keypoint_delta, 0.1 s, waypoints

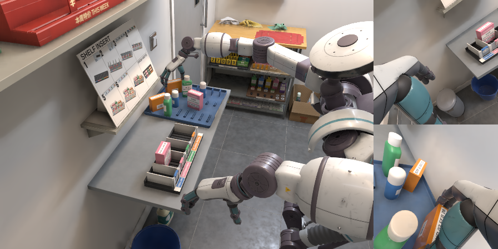R -80 889 1610, 0 100 -1, -90 -1 -43, 99, tips 22 0 154, 30 119 155, 6 119 154. L 75 710 512, 0 100 0, 95 0 -33, 119, tips 22 14 152, 30 -130 154, 6 -130 154. Base. Camera 972, 0 61 80, 100 0 0

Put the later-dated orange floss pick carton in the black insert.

R500499500486501494513501507t500516501i500488501m500491500 L500501500 B500500500
